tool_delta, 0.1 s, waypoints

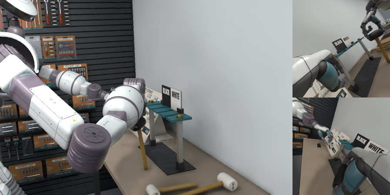R -62 440 1448, -12 97 19, 39 -13 91, 54, tips 21 6 153, 22 107 154, 9 55 83. L -132 490 1789, 54 82 -19, -78 57 26, 20, tips 22 -38 153, 30 -78 155, 6 -78 155. Base. Camera 693, -1 22 98, 100 4 0

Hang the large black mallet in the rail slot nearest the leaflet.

R500501496500497500485t501535496i503467496m500500498 L500500500499500500499t500500500i500499500m500501499 B500500500
